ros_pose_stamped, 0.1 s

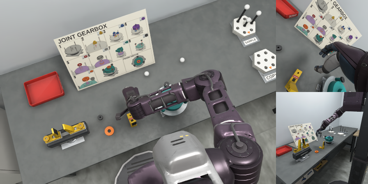R 423 14 151, 0 -1 -100, 100 5 0, 38, tips 12 14 104, 20 65 106, 6 64 106, -8 34 56, -18 33 50. Base. Camera 101 61 1207, 31 -9 -95, -28 -96 0
pose: {position: {x: 0.4226, y: 0.0143, z: 0.1515}, orientation: {x: 0.689, y: 0.725, z: -0.005, w: 0.003}}
gripper: {position: 0.0380}
thumb: {thumb_x: 0.0125, thumb_y: 0.0140, thumb_z: 0.1045}
index: {index_x: 0.0202, index_y: 0.0649, index_z: 0.1056}
middle: {middle_x: 0.0055, middle_y: 0.0643, middle_z: 0.1055}
ring: {ring_x: -0.0081, ring_y: 0.0337, ring_z: 0.0557}
little: {little_x: -0.0178, little_y: 0.0326, little_z: 0.0498}
base: {forward: 0.0000, left: 0.0000, turn_left: 0.000}

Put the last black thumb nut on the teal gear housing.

pose: {position: {x: 0.4298, y: 0.0499, z: 0.1524}, orientation: {x: 0.633, y: 0.774, z: -0.002, w: 0.001}}
thumb: {thumb_x: 0.0121, thumb_y: 0.0135, thumb_z: 0.1045}
index: {index_x: 0.0202, index_y: 0.0650, index_z: 0.1056}
middle: {middle_x: 0.0055, middle_y: 0.0644, middle_z: 0.1055}
ring: {ring_x: -0.0081, ring_y: 0.0337, ring_z: 0.0558}
little: {little_x: -0.0173, little_y: 0.0327, little_z: 0.0492}
